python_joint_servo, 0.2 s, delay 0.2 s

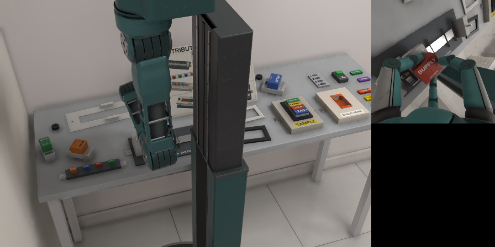R joints 85 -13 119 -14 -73 144, -7 -279 109, -59 0 -81, -41 86 30, 42, tips 0 -33 152, 18 11 149, -29 17 152. Torso joints 834. Base. Camera 269 960 1159, -22 -74 -64, -95 30 -2
arm.servo_j([1.480, -0.223, 2.074, -0.251, -1.281, 2.512])
arm.gripper.move(0.042)
arm.move_thumb(0.000, -0.033, 0.152)
arm.move_index(0.018, 0.011, 0.149)
arm.move_middle(-0.029, 0.017, 0.152)
torso.move(0.834)
base.move(0.000, 0.000, 0.000)

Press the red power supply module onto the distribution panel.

arm.servo_j([1.482, -0.232, 1.983, -0.257, -1.182, 2.536])
arm.gripper.move(0.028)
arm.move_thumb(0.000, -0.024, 0.150)
arm.move_index(0.018, 0.010, 0.149)
arm.move_middle(-0.018, 0.011, 0.149)
